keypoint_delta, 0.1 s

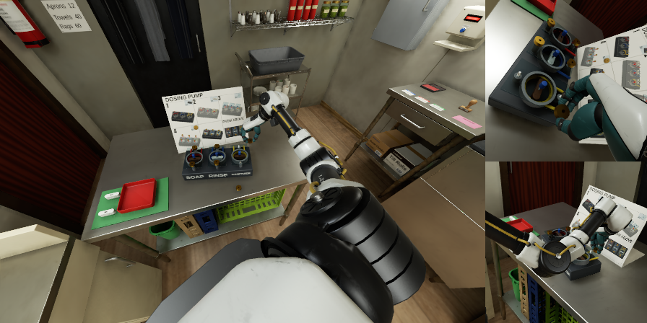R 38 542 592, 1 100 0, -100 1 4, 16, tips 14 31 124, 24 64 125, 6 61 125, -10 43 56, -22 41 51. Base. Head -40 50. Camera 682, 0 77 64, 100 0 0

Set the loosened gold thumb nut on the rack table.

R542518495483500493515500504t504526490i498487495m500489495r500500500l500500500 B500500500
